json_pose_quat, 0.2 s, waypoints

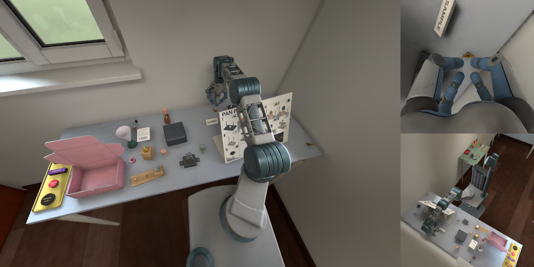R 733 -24 893, 0 0 -100, 99 -11 0, 26, tips 0 -23 157, 22 0 158, 0 22 157, -22 0 158. Base. Head -6 54. Camera 12 156 1554, 58 -6 -81, -10 -100 0
{"arm": {"position": [0.733, -0.024, 0.893], "rotation": [0.002, 0.745, 0.668, 0.000], "gripper": 0.026, "thumb": [0.000, -0.023, 0.157], "index": [0.022, 0.000, 0.158], "middle": [0.000, 0.022, 0.157], "ring": [-0.022, 0.000, 0.158]}, "base": [0.000, 0.000, 0.000], "head": [-0.098, 0.950]}

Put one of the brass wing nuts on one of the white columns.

{"arm": {"position": [0.734, -0.022, 0.871], "rotation": [0.002, 0.727, 0.687, 0.000], "thumb": [0.000, -0.024, 0.158], "index": [0.023, 0.000, 0.158]}}
